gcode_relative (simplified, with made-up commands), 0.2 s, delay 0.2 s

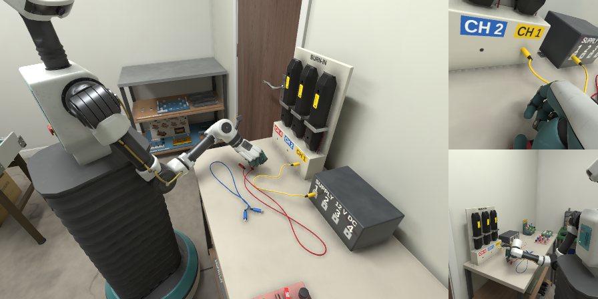R 495 -371 27, 29 -2 -96, 24 -97 10, 12, tips 17 28 106, 17 67 107, 6 44 74, -10 40 66, -21 39 60. Base. Camera -114 -837 660, 54 60 -59, 72 -69 -3

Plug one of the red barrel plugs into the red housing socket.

G91 G1 X-5.1 Y1.3 Z0.2 A2.3 B-2.7 C6.6 S12.4
